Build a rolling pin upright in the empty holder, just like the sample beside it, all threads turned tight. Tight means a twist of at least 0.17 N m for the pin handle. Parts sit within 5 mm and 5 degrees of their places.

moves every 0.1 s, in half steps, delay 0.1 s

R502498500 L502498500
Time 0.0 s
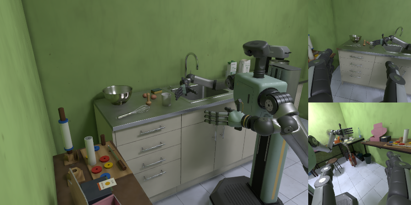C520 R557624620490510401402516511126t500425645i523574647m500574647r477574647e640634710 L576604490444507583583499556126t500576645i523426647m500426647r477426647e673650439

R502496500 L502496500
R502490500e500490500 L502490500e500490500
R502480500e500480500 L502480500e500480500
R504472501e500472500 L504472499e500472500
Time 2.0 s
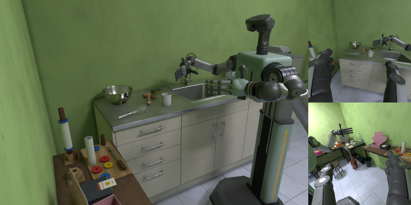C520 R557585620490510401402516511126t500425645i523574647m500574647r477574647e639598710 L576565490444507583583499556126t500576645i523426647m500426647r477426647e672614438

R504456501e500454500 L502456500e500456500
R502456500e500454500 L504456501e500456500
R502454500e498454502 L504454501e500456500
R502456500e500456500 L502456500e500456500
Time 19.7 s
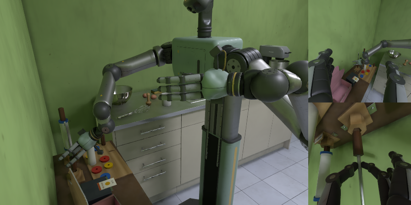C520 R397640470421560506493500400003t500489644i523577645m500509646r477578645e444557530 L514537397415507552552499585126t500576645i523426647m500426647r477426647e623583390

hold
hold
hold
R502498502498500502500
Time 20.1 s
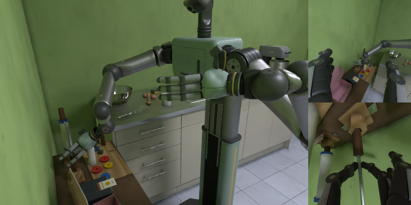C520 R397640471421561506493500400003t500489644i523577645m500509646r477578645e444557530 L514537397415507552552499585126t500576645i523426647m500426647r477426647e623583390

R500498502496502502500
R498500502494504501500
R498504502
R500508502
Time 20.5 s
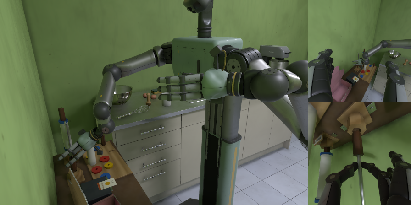C520 R396641470420560505492497400003t500489644i523577645m500509646r477578645e444558531 L514537397415507552552499585126t500576645i523426647m500426647r477426647e623583390

R502508502
R502508502
R502508502
R502508504
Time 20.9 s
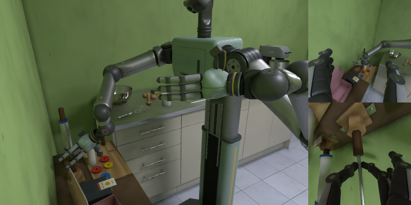C520 R396643470420560505491497400003t500489644i523577645m500509646r477578645e444559530 L514537397415507552552499585126t500576645i523426647m500426647r477426647e623583390

R502508504
R502508502
R502508502
R502508502
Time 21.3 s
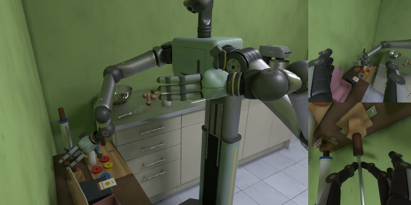C520 R396645470420560505491497400003t500489644i523577645m500509646r477578645e445560530 L514537397415507552552499585126t500576645i523426647m500426647r477426647e623583390

R502508504
R502508502
R502508502
R502508502
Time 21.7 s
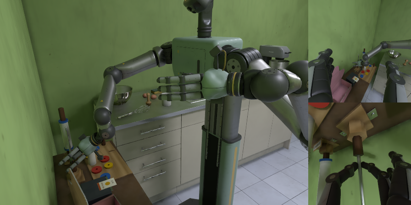C520 R396648470420560505491497400003t500489644i523577645m500509646r477578645e445561530 L514537397415507552552499585126t500576645i523426647m500426647r477426647e623583390

R502508502
R502506502
R502508504
R502508504
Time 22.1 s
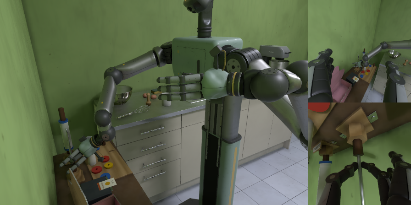C520 R396650470420560505491497400003t500489644i523577645m500509646r477578645e445562530 L514537397415507552552499585126t500576645i523426647m500426647r477426647e623583390

R502508502
R502508502
R502508502
R502508504
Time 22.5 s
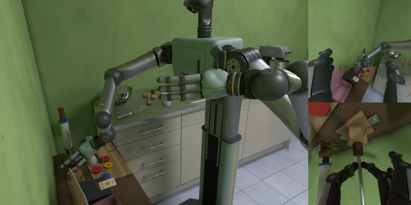C520 R396652470420560505491497400003t500489644i523577645m500509646r477578645e446563529 L514537397415507552552499585126t500576645i523426647m500426647r477426647e623583390

R502508504
R502498502
hold
R500498504
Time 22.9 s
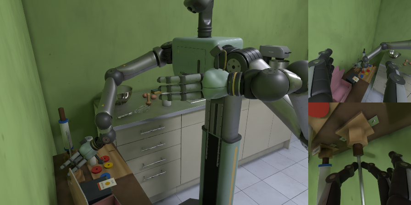C520 R396653470420560505491497400003t500489644i523577645m500509646r477578645e446563529 L514537397415507552552499585126t500576645i523426647m500426647r477426647e623583390

hold
hold
hold
Rt500523489m500465479r500499500
Rt500516493i500503499m500473485r500502499
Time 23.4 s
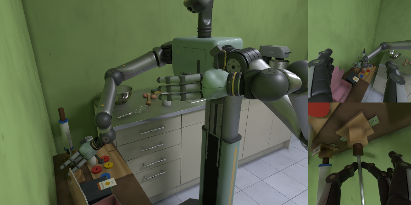C520 R396653470420560505491497400003t500489644i523577645m500509646r477578645e446563529 L514537397415507552552499585126t500576645i523426647m500426647r477426647e623583390

Rt500497504i500510495m500493499r500509495
Rt500465508i500514492m500532507r500516491
Rt500442502i500514492m500549504r500517489
Rt500446499i500513491m500559499r500516489
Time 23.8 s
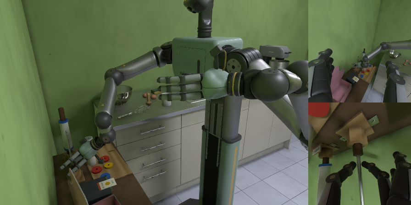C520 R396653470420560505491497400029t500475650i523588640m500521651r477589640e446563529 L514537397415507552552499585126t500576645i523426647m500426647r477426647e623583390

Rt500462494i500511492r500511492
Rt500480494i500509493m500523494r500507494
hold
Rm500504498
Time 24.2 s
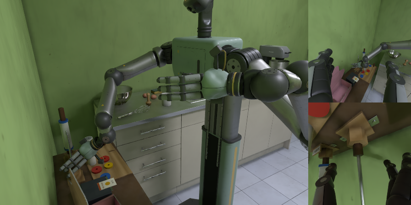C520 R396653470420560505491497400124t500429647i523601630m500571648r477601630e446563529 L514537397415507552552499585126t500576645i523426647m500426647r477426647e623583390

R508490497496502500500t500501498m500498499r500502498
R519478490492506497500t500505499m500493500
R540464484487510493500t500508499m500490500
R562450480481516488500t500510500m500489500e503506492
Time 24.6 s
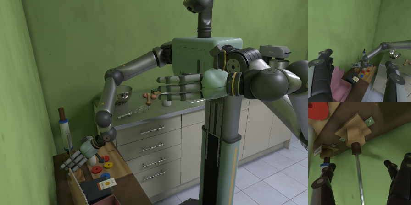C520 R399650469421562505488493401119t500431645i523603629m500568647r477599632e446564529 L514537397415507552552499585126t500576645i523426647m500426647r477426647e623583390

R566454489477516488500t500510500m500489500e499464472
R555466508481516488500t500508500m500489500e492422461
R542472525485518490500t500506500m500489500e491414467
R539476530485518490500t500506500m500489500e494428481
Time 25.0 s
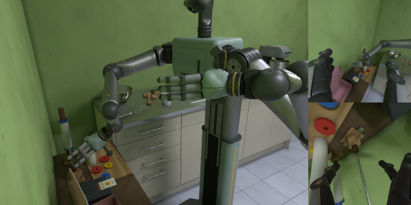C520 R412641467427569504476480405095t500441645i523603629m500554647r477599632e445556525 L514537397415507552552499585126t500576645i523426647m500426647r477426647e623583390

R539470550478524484500t500506499m500489496e486424517
R540458581468536477500t500507500m500489492e474404554
R533454606463546472500t500508500m500495496e475396586
R524458619463552468500t500509498m500496494e479418626
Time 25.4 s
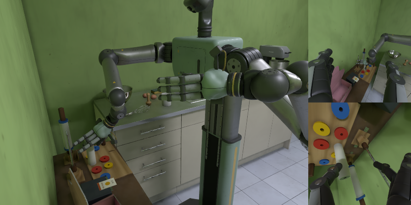C520 R420634480438578504453466418075t500447645i523603629m500540642r477599632e442538529 L514537397415507552552499585126t500576645i523426647m500426647r477426647e623583390

R509468622463556466500t500509495m500497495e487458662
R495484622465558466500t500509492m500497496e501488679
R481506619469560467500t500507494m500498498e516520673
R474532610473560469500t500506503i500498501m500491498r500502498
